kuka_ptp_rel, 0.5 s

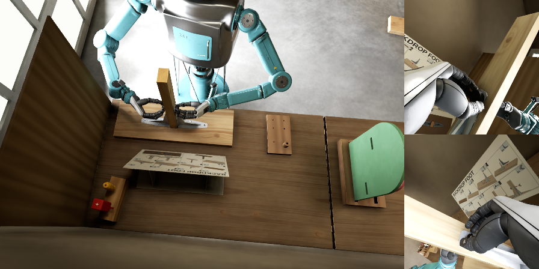R joints 60 35 -57 87 130 -39 32, 529 -9 233, -41 91 4, 88 40 -25, 21, tips 14 28 125, 21 63 125, 4 63 125. L joints 53 52 -78 113 91 34 34, 502 65 219, 23 -97 3, -88 -23 -42, 21, tips 16 -30 124, 22 -67 126, 4 -63 126. Torso joints 290. Base. Camera 947 321 1294, -32 -10 -94, -33 95 1

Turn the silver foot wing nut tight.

R: PTP_REL {A1 0.16, A2 -0.58, A3 0.14, A4 -1.03, A5 0.04, A6 -0.47, A7 -0.35}
R: GRIP(5.7)
R: SET_thumb({thumb_x 1.6, thumb_y 2.2, thumb_z -1.0})
L: PTP_REL {A1 -0.48, A2 0.06, A3 -0.17, A4 0.11, A5 -0.48, A6 0.40, A7 0.01}
L: GRIP(6.0)
